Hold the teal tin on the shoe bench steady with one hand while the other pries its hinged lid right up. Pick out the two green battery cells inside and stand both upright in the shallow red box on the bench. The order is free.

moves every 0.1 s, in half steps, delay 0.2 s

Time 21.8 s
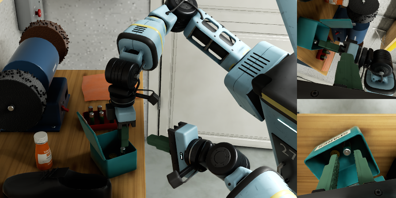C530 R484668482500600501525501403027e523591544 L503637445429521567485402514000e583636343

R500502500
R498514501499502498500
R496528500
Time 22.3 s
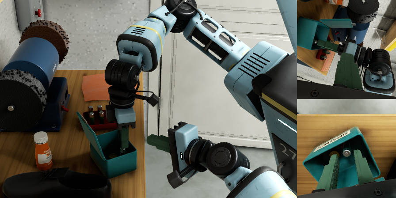C530 R484670482500600500525500403027e523592544 L503637445429521567485402514000e583636343

R500534500
R500524500
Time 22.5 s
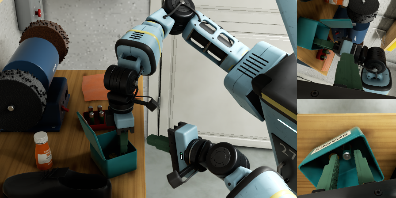C530 R484676482500600500525500403027e521594543 L503637445429521567485402514000e583636343

R500512500
hold
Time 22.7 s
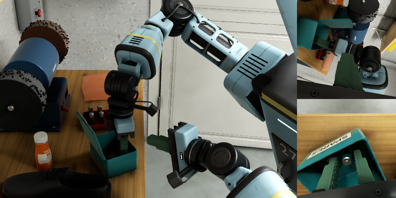C530 R484678482500600500525500403027e521595543 L503637445429521567485402514000e583636343

hold
hold
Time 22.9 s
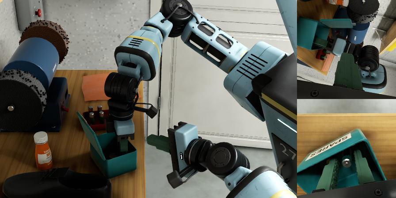C530 R484679482500600500525500403027e521595543 L503637445429521567485402514000e583636343

R500500500500500500473
hold
hold
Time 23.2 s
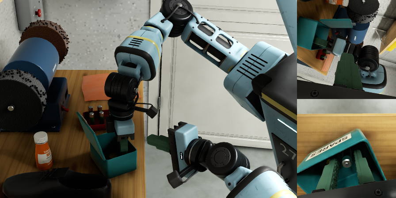C530 R484679482500600500525500403027e521595543 L503637445429521567485402514000e583636343

hold
hold
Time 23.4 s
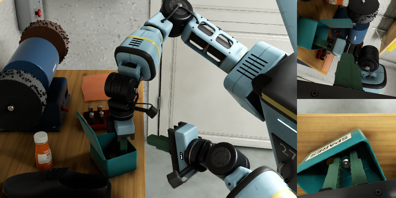C530 R484679482500600500525500403013e521595543 L503637445429521567485402514000e583636343

hold
R500482500
R500460500
R500438500
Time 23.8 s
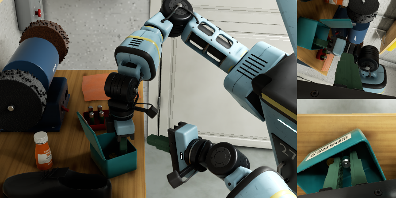C530 R484679482500600500525500403013e521595543 L503637445429521567485402514000e583636343

R500426504
R501428523
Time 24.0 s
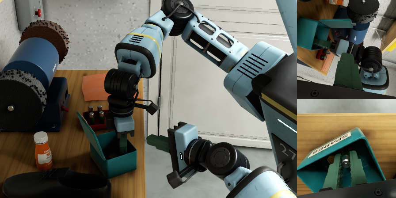C530 R484673482500600500525500403013e523593544 L503637445429521567485402514000e583636343

R499444548
R496470576
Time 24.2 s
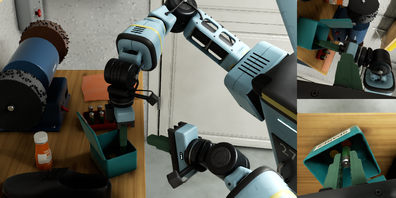C530 R484667482500600499525500403013e524591545 L503637445429521567485402514000e583636343

R493494594
R495504600
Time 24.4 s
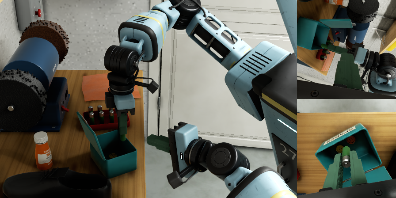C530 R483659489500600499525499403013e529592553 L503637445429521567485402514000e583636343

R496506602
R496504602
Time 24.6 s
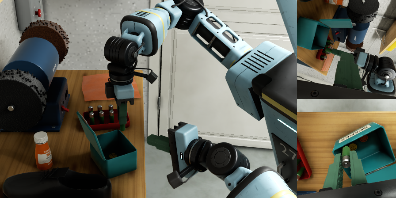C530 R483659497500600499525499403013e530594557 L503637445429521567485402514000e583636343

R494504603
R494504603
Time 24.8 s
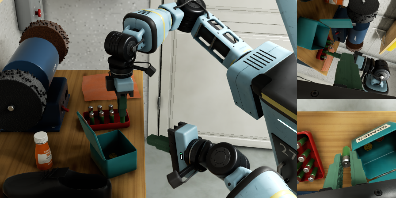C530 R482660511500600499525499403013e536604569 L503637445429521567485402514000e583636343

R494504603503502501500
R494504603
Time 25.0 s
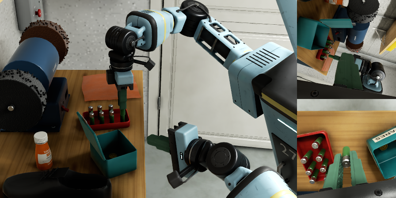C530 R482660522500600499525499403013e540612575 L503637445429521567485402514000e583636343

R495508598
R497518570
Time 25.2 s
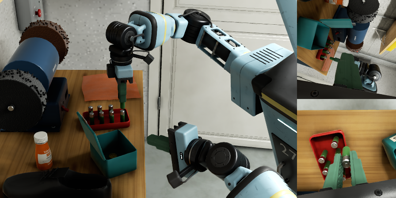C530 R481661533500600499524499403013e542623579 L503637445429521567485402514000e583636343

R500524540e500564500
R500516519e503524501
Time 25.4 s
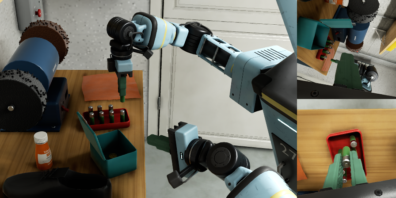C530 R481661541500600499524499403013e542630580 L503637445429521567485402514000e583636343

Re500504500
hold
